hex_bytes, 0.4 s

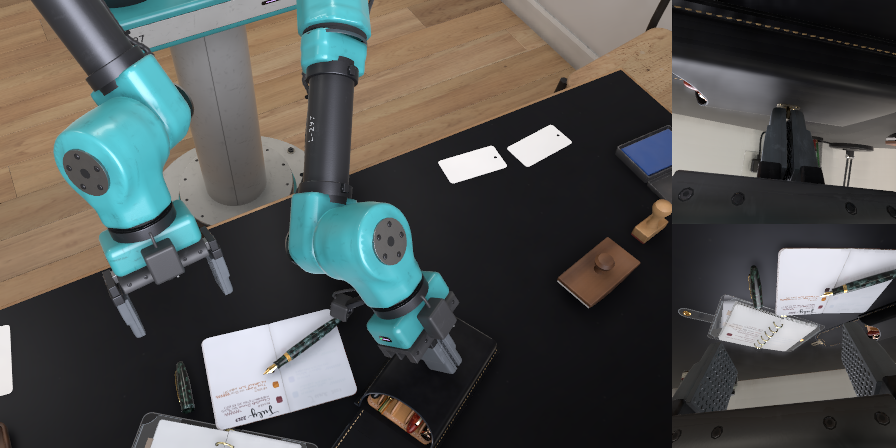R -178 637 361, 21 92 -34, 86 -1 51, 94. L 127 725 328, 51 78 -37, 58 0 81, 2. Camera 774, 0 81 59, 100 0 0

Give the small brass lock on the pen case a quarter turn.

8008018008008008000008068027FB8027E6800CE3
